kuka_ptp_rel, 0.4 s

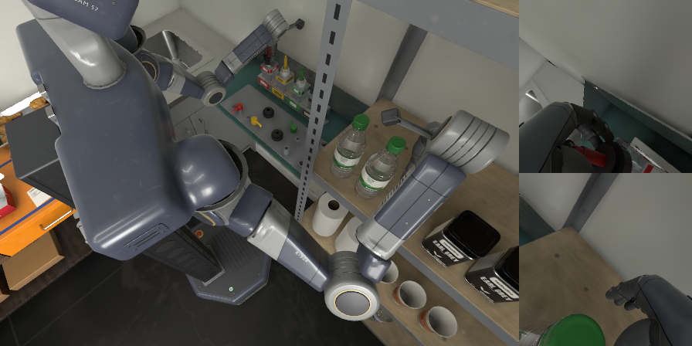R joints 63 69 -42 94 70 -99 -6, 493 -356 1230, 0 0 -100, 94 34 0, 96, tips 15 -12 123, 21 106 124, 4 106 125, -13 107 122, -28 104 102. L joints 14 45 -19 71 -23 -103 68, 583 339 1038, -1 0 -100, -26 -97 0, 47, tips 15 -16 124, 24 -78 126, 6 -78 125, -10 -40 66, -22 -39 60. Torso joints 716. Base. Camera 59 -432 1744, 23 43 -87, 82 -57 -7

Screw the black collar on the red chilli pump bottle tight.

R: PTP_REL {A1 0.05, A2 -0.08, A3 -0.02, A4 0.18, A5 -0.02, A6 -0.01, A7 0.07}
L: PTP_REL {A1 8.58, A2 -6.35, A3 -3.25, A4 11.46, A5 11.13, A6 11.41, A7 -24.49}
L: GRIP(25.9)
L: SET_thumb({thumb_x 0.0, thumb_y -1.7, thumb_z 0.1})
L: SET_index({index_x -0.8, index_y 4.6, index_z 0.2})
L: SET_middle({middle_x 0.0, middle_y 7.6, middle_z 0.1})
